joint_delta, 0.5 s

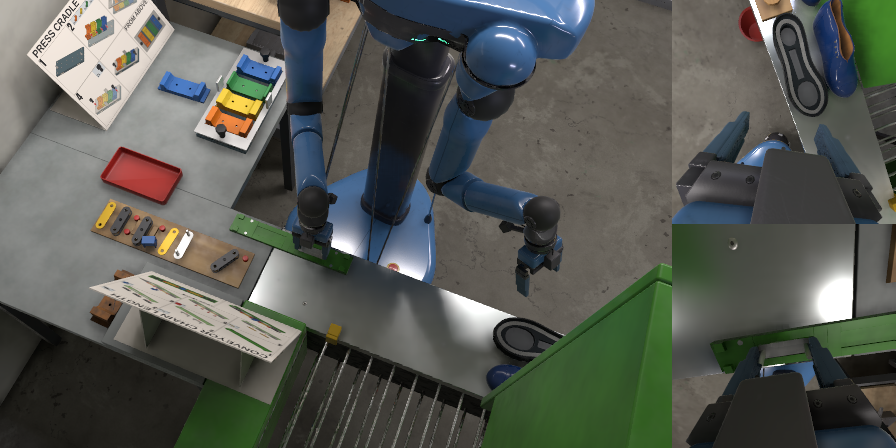R joints -36 -6 112 -1 -100 26, 355 -21 32, 9 4 -99, 17 -99 -3, 69. L joints 69 -9 143 0 -113 0, 195 511 195, 13 35 -93, 93 -36 0, 94. Torso joints 655. Base. Camera 930 333 1589, -39 -20 -90, -51 86 4

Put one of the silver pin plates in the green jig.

R505506491501484494490 L499500501499500501500 B500500500
